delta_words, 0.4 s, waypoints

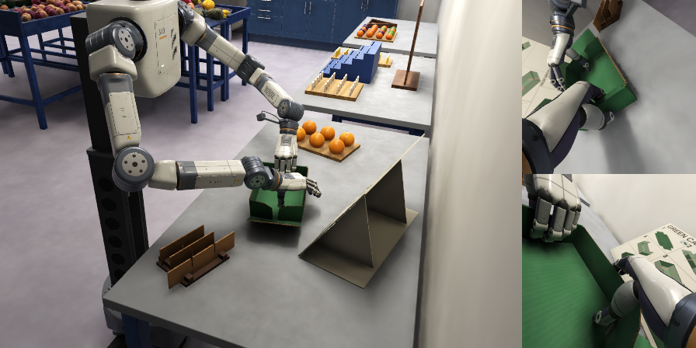R 143 739 1124, 32 94 15, 82 -35 44, 96, tips 15 -8 123, 20 100 126, 4 107 125, -12 107 122, -28 104 102. L 95 750 1311, 0 100 0, 15 0 99, 4, tips 16 -48 122, 21 -66 124, 4 -67 123, -13 -66 121, -27 -68 109. Base. Camera 1624, 2 50 87, 100 -4 0

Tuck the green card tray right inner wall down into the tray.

R left 2 down 10 away 2 tipaway 1 close 3t509499500i501494502m500500501r499500500l500501500 L right 1 down 17 near 3 tipaway 0 close 4t505470481i499515495m500505498r501504499l500500500 B500500500
